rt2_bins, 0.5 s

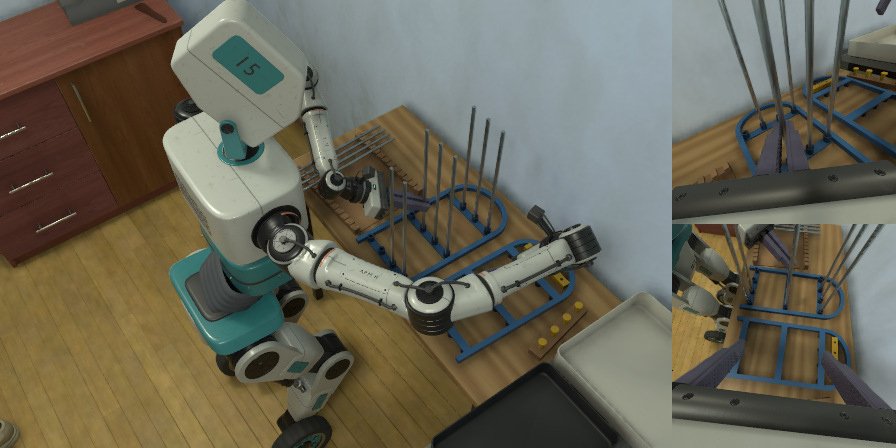R 476 -444 957, 2 54 -84, 100 -4 -1, 128. L 482 -116 835, 79 -45 -42, -50 -87 0, 8. Base. Camera -246 -1008 2189, 29 56 -78, 84 -54 -8

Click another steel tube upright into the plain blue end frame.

0 128 128 128 128 128 128 0 128 128 128 128 128 128 209 128 128 128
